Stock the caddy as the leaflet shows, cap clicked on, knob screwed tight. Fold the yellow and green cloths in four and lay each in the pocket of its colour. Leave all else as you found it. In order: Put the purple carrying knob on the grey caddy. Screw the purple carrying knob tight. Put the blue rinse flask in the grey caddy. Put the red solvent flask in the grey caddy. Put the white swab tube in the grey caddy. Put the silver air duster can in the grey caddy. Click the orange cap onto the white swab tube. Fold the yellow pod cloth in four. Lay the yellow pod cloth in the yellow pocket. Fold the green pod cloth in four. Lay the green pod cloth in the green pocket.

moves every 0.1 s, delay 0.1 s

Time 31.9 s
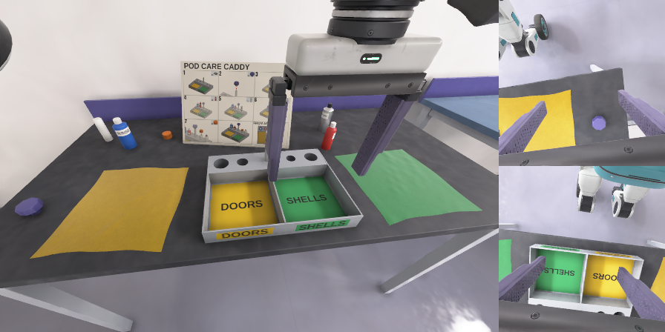C542 R524549301500600500400500491128e596494282 L369554283500600500400500491128e442499285 E495541

hold
R500498500 L500498500
R500493500e500493500 L500493500e500493500
R500486500e500485500 L500486500e500485500
R500479500e500480500 L500479500e500480500
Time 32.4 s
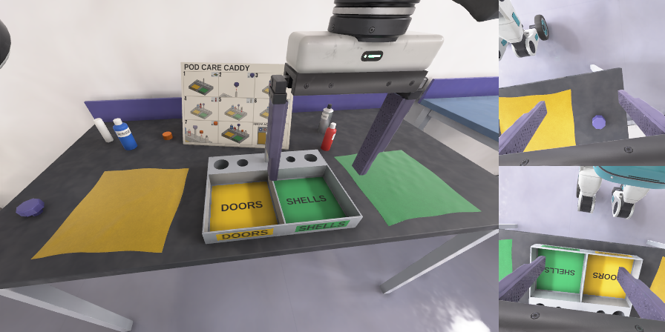C542 R524549301500600500400500491128e596494281 L368554282500600500400500491128e442499285 E495541

R500475500e499478500 L500475500e499478499
R500475500e499478500 L500475500e499478499
R500478500e500479500 L500479500e500479500
R500479500e500479500 L500479500e500479500
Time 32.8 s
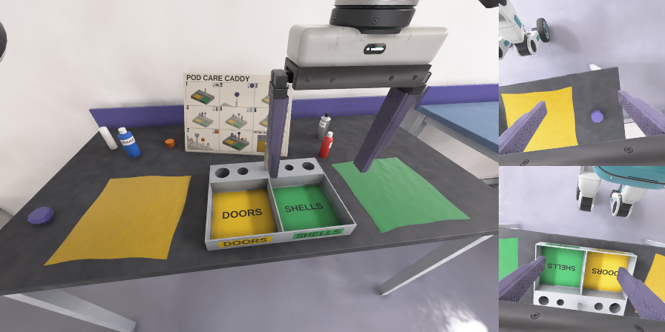C542 R524548301500600500400500491128e596495281 L368552283500600500400500491128e442500285 E495541

R500480500e500479500 L500479500e500479500
R500481500e500479500 L500480500e500479500
R500480500e500479500 L500480500e500479500
R500479500e500479500 L500480500e500480500
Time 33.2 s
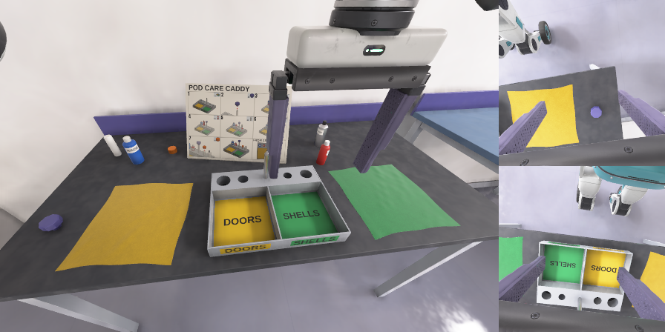C542 R524548301500600500400500491128e596495281 L368552283500600500400500491128e442500285 E495541

R500480500e500480500 L500480500e500480500
R500480500e500480500 L500480500e500480500
R500483500e500481501 L500483500e500481501
R500489500e501484501 L500489500e501485501
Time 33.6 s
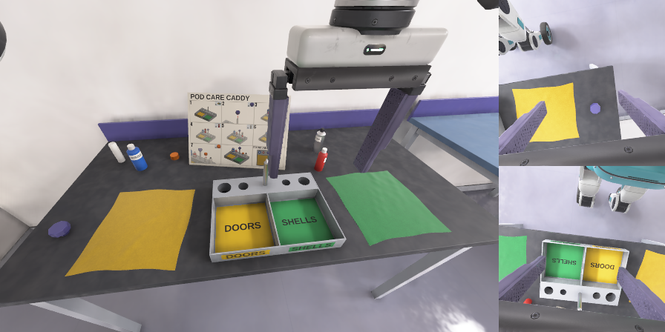C542 R524548301500600500400500491128e596495281 L368552283500600500400500491128e442500285 E495541

R500496500 L500496500
hold
hold
hold
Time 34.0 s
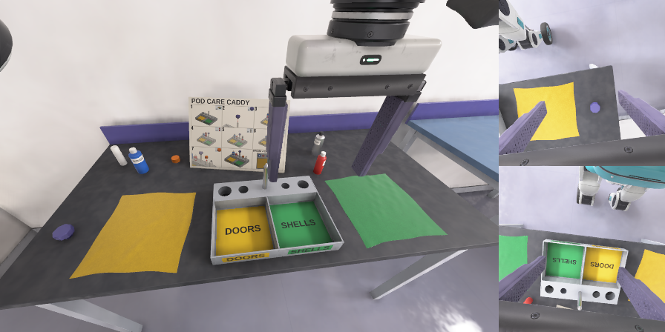C542 R524550301500600500400500491128e596494281 L368554282500600500400500491128e442499285 E495541

hold
E503501
E521504
E549510
E575515
